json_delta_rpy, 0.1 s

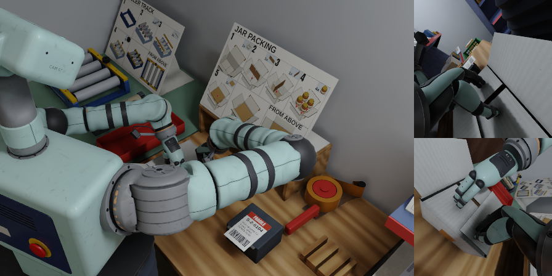R 451 -126 131, -7 -16 -98, 42 89 -17, 3, tips 13 31 105, 17 45 105, 3 48 105. L 406 -41 123, 0 -1 -100, 43 90 -1, 58, tips 12 -4 105, 18 -73 105, 3 -74 105. Base. Camera -361 -507 1084, 67 31 -68, 43 -90 0

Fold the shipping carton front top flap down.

{"right": {"grip": 0.05}, "left": {"grip": 0.70}}
